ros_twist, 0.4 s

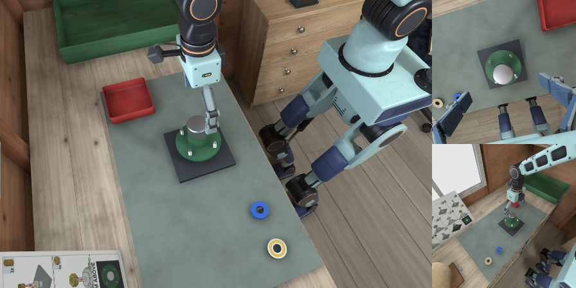R 519 11 211, 0 0 -100, 0 -100 0, 138. Base. Camera 651 424 748, -21 -48 -85, -93 35 3

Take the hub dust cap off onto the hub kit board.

twist: {linear: {x: 0.009, y: 0.000, z: -0.018}, angular: {x: 0.01, y: -0.02, z: 0.00}}
gripper: {position: 0.098}
cmd_vel: {linear: {x: 0.000, y: 0.000}, angular: {z: 0.000}}
